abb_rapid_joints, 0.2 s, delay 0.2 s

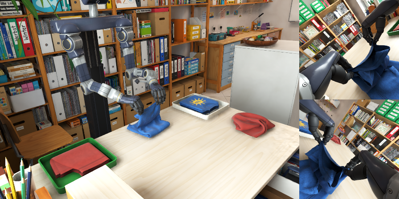R joints -26 16 34 84 42 -53 -58, 582 -95 150, 39 26 -88, 73 50 47, 0, tips 17 38 125, 22 50 126, 6 48 125, -13 48 121, -28 49 109. L joints 19 9 -33 91 24 -35 -21, 564 59 149, 42 -20 -88, -80 38 -47, 0, tips 14 -33 124, 20 -48 125, 4 -47 125, -13 -47 122, -28 -49 109. Torso joints 632. Base. Camera 1509 -846 717, -69 61 -38, 68 73 -5
T_ROB_R: MoveAbsJ [-25.9,15.6,34.3,84.4,42.1,-53.0,-58.5], vmax, fine, tool0;
T_ROB_R: g_MoveTo 0.0;
T_ROB_R: Set_thumb [16.8,37.5,125.1];
T_ROB_R: Set_index [22.1,50.0,125.6];
T_ROB_R: Set_middle [6.3,47.6,125.4];
T_ROB_R: Set_ring [-13.0,47.6,121.2];
T_ROB_R: Set_little [-27.9,49.4,109.3];
T_ROB_L: MoveAbsJ [19.4,8.9,-32.8,90.6,23.5,-35.0,-20.6], vmax, fine, tool0;
T_ROB_L: g_MoveTo 0.0;
T_ROB_L: Set_thumb [14.5,-33.5,123.5];
T_ROB_L: Set_index [20.0,-48.4,124.9];
T_ROB_L: Set_middle [4.4,-46.7,125.2];
T_ROB_L: Set_ring [-12.7,-46.9,121.7];
T_ROB_L: Set_little [-28.0,-49.1,109.4];
Set_torso [632.2];
Set_base [0.0,0.0,0.0];

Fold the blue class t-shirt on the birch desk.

T_ROB_R: MoveAbsJ [-23.6,28.4,35.5,76.6,32.0,-58.1,-56.4], vmax, fine, tool0;
T_ROB_R: Set_thumb [19.8,72.9,107.5];
T_ROB_R: Set_index [19.1,29.9,116.2];
T_ROB_R: Set_middle [5.4,38.5,120.4];
T_ROB_R: Set_ring [-12.9,47.4,121.1];
T_ROB_R: Set_little [-27.9,49.3,109.3];
T_ROB_L: MoveAbsJ [15.7,21.7,-31.8,84.0,23.3,-41.3,-13.0], vmax, fine, tool0;
T_ROB_L: Set_thumb [16.5,-47.0,119.4];
T_ROB_L: Set_index [19.4,-38.4,121.3];
T_ROB_L: Set_middle [4.7,-42.8,123.2];
T_ROB_L: Set_ring [-12.7,-46.8,121.7];
T_ROB_L: Set_little [-27.9,-49.1,109.4];
